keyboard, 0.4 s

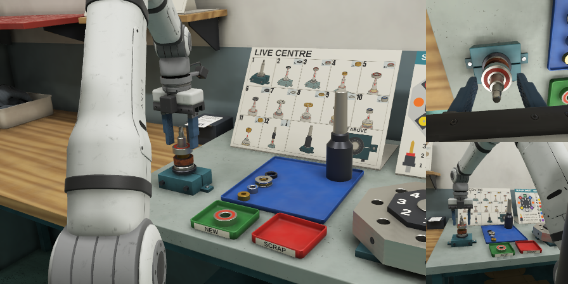R -93 334 993, 0 100 0, 83 0 -55, 59. Base. Camera 446, -2 32 95, 100 6 0

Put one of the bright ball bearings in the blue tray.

> a1 f9
